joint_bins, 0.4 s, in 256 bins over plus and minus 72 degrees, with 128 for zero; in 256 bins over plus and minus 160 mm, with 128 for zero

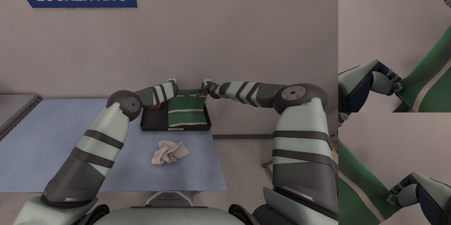R joints 116 24 32 78 12 23 -33, 731 -222 997, 46 1 -89, 89 0 46, 2, tips 12 27 105, 14 42 105, 3 41 106, -10 38 102. L joints 108 -14 39 51 36 17 -12, 736 -27 1000, 47 0 -88, -88 1 -47, 1, tips 12 -26 105, 16 -40 105, 3 -40 106, -11 -39 103. Torso joints 739. Base. Head 0 50. Camera 133 -2 1467, 64 0 -77, 0 -100 0

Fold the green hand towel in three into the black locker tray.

114 122 127 109 119 127 127 0 128 128 128 128 128 128 128 128 128 128 128 128 108 120 120 94 119 120 119 0 128 128 128 128 128 128 128 128 128 128 128 128 128 128 128 128 128 128
